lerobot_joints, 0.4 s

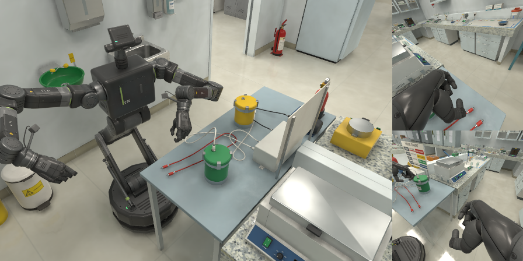R joints 0 114 -7 78 -19 71 147, 400 -472 310, -18 49 -85, 94 34 0, 15, tips 18 26 107, 17 68 108, 6 44 75, -10 40 66, -21 39 59. L joints 75 30 -58 113 65 -77 62, 446 -17 242, -16 -39 -91, -93 36 1, 15, tips 17 -26 107, 17 -68 107, 6 -43 74, -10 -40 66, -21 -39 59. Torso joints 280. Base. Camera 1262 -587 1126, -58 50 -64, 66 75 0
{"right_j1.pos": -0.3, "right_j2.pos": 113.5, "right_j3.pos": -7.1, "right_j4.pos": 78.1, "right_j5.pos": -18.8, "right_j6.pos": 71.3, "right_j7.pos": 147.2, "right_grip.pos": 16, "right_thumb_x.pos": 17.5, "right_thumb_y.pos": 25.9, "right_thumb_z.pos": 106.7, "right_index_x.pos": 17.2, "right_index_y.pos": 68.5, "right_index_z.pos": 108.2, "right_middle_x.pos": 6.4, "right_middle_y.pos": 43.6, "right_middle_z.pos": 74.8, "right_ring_x.pos": -9.8, "right_ring_y.pos": 40.1, "right_ring_z.pos": 66.2, "right_little_x.pos": -21.3, "right_little_y.pos": 39.0, "right_little_z.pos": 59.4, "left_j1.pos": 74.8, "left_j2.pos": 29.9, "left_j3.pos": -57.7, "left_j4.pos": 113.5, "left_j5.pos": 65.1, "left_j6.pos": -77.5, "left_j7.pos": 62.5, "left_grip.pos": 16, "left_thumb_x.pos": 17.1, "left_thumb_y.pos": -25.7, "left_thumb_z.pos": 106.5, "left_index_x.pos": 17.1, "left_index_y.pos": -68.1, "left_index_z.pos": 107.4, "left_middle_x.pos": 6.4, "left_middle_y.pos": -43.5, "left_middle_z.pos": 73.8, "left_ring_x.pos": -9.9, "left_ring_y.pos": -40.3, "left_ring_z.pos": 66.1, "left_little_x.pos": -21.4, "left_little_y.pos": -38.7, "left_little_z.pos": 59.5, "t1.pos": 280.3, "forward.pos": 0.0, "left.pos": 0.0, "turn_left.pos": 0.0}

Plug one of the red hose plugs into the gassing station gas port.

{"right_j1.pos": -0.3, "right_j2.pos": 113.5, "right_j3.pos": -7.1, "right_j4.pos": 78.1, "right_j5.pos": -18.8, "right_j6.pos": 71.3, "right_j7.pos": 147.2, "right_grip.pos": 16, "right_thumb_x.pos": 17.4, "right_thumb_y.pos": 26.1, "right_thumb_z.pos": 106.6, "right_index_x.pos": 17.2, "right_index_y.pos": 68.4, "right_index_z.pos": 108.2, "right_middle_x.pos": 6.4, "right_middle_y.pos": 43.6, "right_middle_z.pos": 74.7, "right_ring_x.pos": -9.8, "right_ring_y.pos": 40.1, "right_ring_z.pos": 66.0, "right_little_x.pos": -20.7, "right_little_y.pos": 39.1, "right_little_z.pos": 59.1, "left_j1.pos": 63.9, "left_j2.pos": 31.8, "left_j3.pos": -62.4, "left_j4.pos": 114.0, "left_j5.pos": 54.8, "left_j6.pos": -69.0, "left_j7.pos": 60.7, "left_grip.pos": 16, "left_thumb_x.pos": 16.4, "left_thumb_y.pos": -25.0, "left_thumb_z.pos": 106.8, "left_index_x.pos": 17.2, "left_index_y.pos": -68.3, "left_index_z.pos": 107.5, "left_middle_x.pos": 6.4, "left_middle_y.pos": -43.6, "left_middle_z.pos": 73.7, "left_ring_x.pos": -10.0, "left_ring_y.pos": -40.5, "left_ring_z.pos": 65.6, "left_little_x.pos": -21.3, "left_little_y.pos": -39.3, "left_little_z.pos": 59.3, "t1.pos": 280.3, "forward.pos": 0.0, "left.pos": -0.2, "turn_left.pos": 0.0}
